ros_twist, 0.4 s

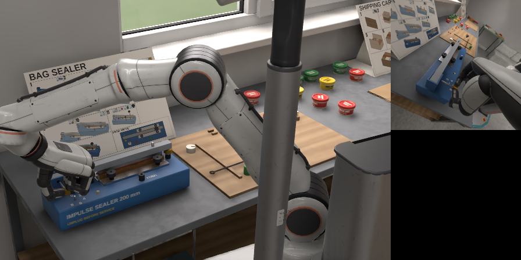R 439 406 97, 13 2 -99, 12 -99 -1, 2, tips 24 50 154, 26 82 156, 9 64 89, -14 61 79, -31 59 72. Base. Camera -729 631 887, 80 -39 -47, -43 -90 1

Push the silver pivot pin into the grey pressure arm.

twist: {linear: {x: 0.028, y: 0.004, z: -0.001}, angular: {x: 0.00, y: 0.00, z: 0.00}}
gripper: {position: 0.000}
thumb: {thumb_x: 0.000, thumb_y: 0.000, thumb_z: 0.000}
index: {index_x: 0.000, index_y: 0.000, index_z: 0.000}
middle: {middle_x: 0.000, middle_y: 0.000, middle_z: 0.000}
ring: {ring_x: 0.000, ring_y: 0.000, ring_z: 0.000}
little: {little_x: 0.000, little_y: 0.000, little_z: 0.000}
cmd_vel: {linear: {x: 0.000, y: 0.000}, angular: {z: 0.000}}
